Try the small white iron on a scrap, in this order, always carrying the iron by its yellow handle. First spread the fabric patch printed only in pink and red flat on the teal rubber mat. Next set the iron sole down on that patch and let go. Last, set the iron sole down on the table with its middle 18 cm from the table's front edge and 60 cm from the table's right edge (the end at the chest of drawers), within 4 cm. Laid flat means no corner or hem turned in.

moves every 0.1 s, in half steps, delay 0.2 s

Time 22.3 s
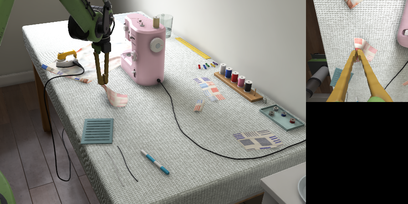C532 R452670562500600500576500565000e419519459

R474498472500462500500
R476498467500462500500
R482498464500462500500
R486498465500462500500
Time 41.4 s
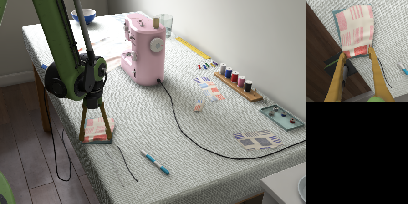C532 R454686493501600500599499512075e425507439

R497454499
R498472501
R498488501
hold
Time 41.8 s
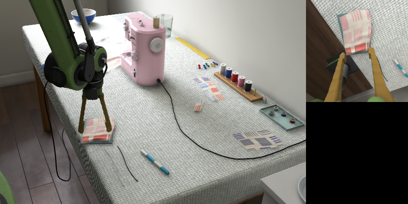C532 R454677492500600500599501512074e421502432

hold
hold
hold
R494474507499490498500
R491452519499480498497
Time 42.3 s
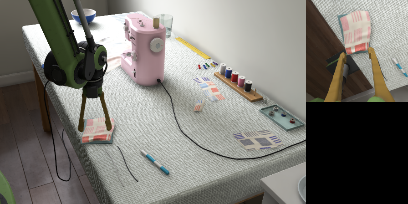C532 R454676493499600500599501512074e421501430

R483446541499472498500
R480458562500466500496
R473476580500464500500
R469488591501464497500
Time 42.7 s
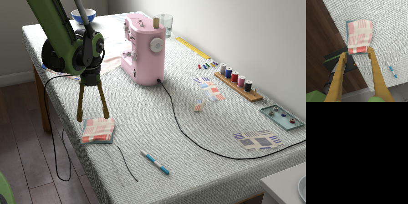C532 R452668499500600499596500528070e416498426

R466496599501464497500
R465496597500464500500
R466496595500464500500
R467496596502464499496
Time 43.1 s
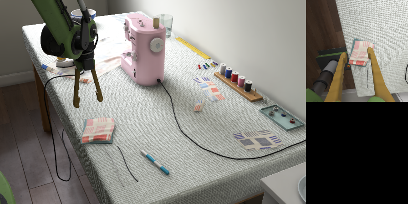C532 R444665521502600498583499555070e412501435

R467496596502466499500
R467496596502464499495
R466496599500464500500
R467496596500464500500
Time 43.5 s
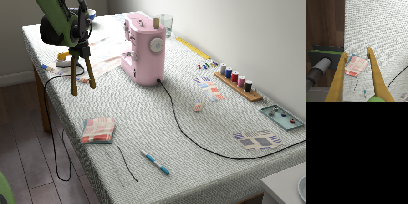C532 R437664541503600498566499575064e409507445

R467496596502464499500
R467496596502464499500
R466494595502464499500
R465496597502464499497
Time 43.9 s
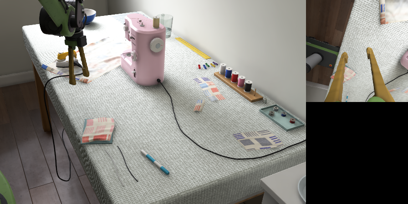C532 R431664559504600498547500588064e407512453

R465496597502464499497
R467496596502464499500
R467496596504464498500
R467496596504464498500
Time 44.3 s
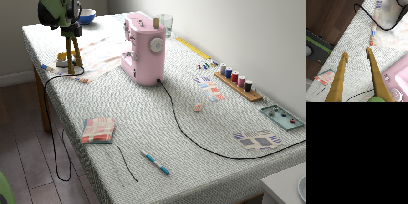C532 R423663580505600499522500598061e404521463

R467496596504464498500
R467494596502464499500
R467494596502466499500
R465496597504466500500
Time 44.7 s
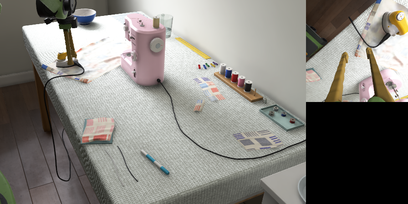C532 R416662600506600501495499600061e401532474

R467496596504464500500
R469496596504464498500
R470498593504466498500
R468496585504468498500
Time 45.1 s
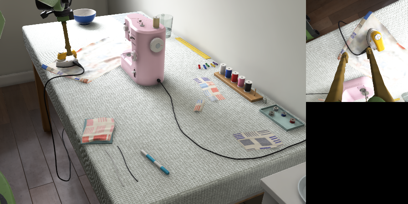C532 R408662624506600503466499594061e397552487

R476496564504476498500
R484498542504484500500
R494498520503492501500
hold
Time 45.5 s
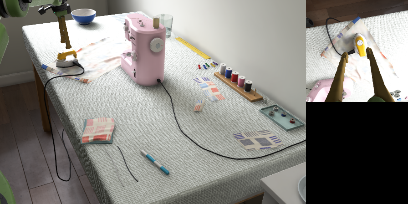C532 R403661637506600505450499587061e394567494

hold
hold
R500518504504502498500
R500540509505504496500
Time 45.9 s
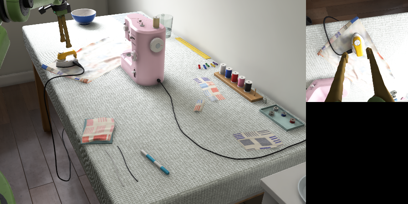C532 R402661639506600505448498586061e394570495

R500554509504506494500
R501554506505504496495
R500546504504502498500
R499536503
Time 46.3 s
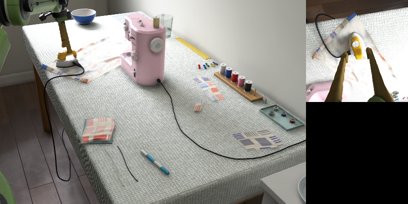C532 R403671641509599508451497587061e394574497

R498520501
hold
hold
hold
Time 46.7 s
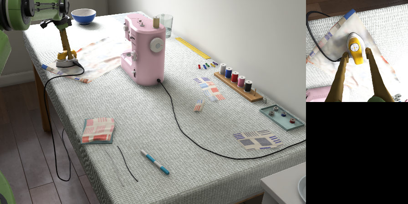C532 R403677641509599509451496587056e394577497

hold
R499498498499500498460
R499498498499500498460
R497498499502500499460
R497498499502500499460
R497498499500500500460
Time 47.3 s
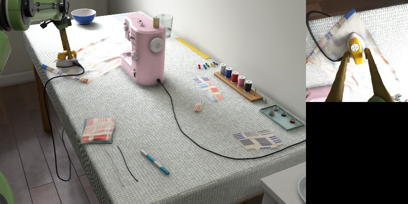C532 R403677641510599509451497587045e394578497

hold
hold
hold
R499490498
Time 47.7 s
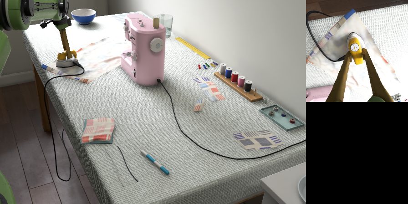C532 R403677641509599509451497587031e393577497

R499474498
R500458496
R500444491
R502440486
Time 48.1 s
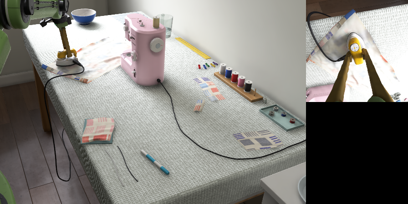C532 R403674641509599509451497587030e394576497

R505444482
R506458484
hold
R501492497
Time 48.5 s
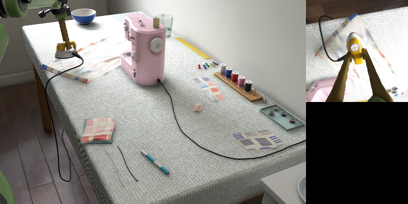C532 R404663638509599509452496588030e394567494

hold
hold
hold
hold
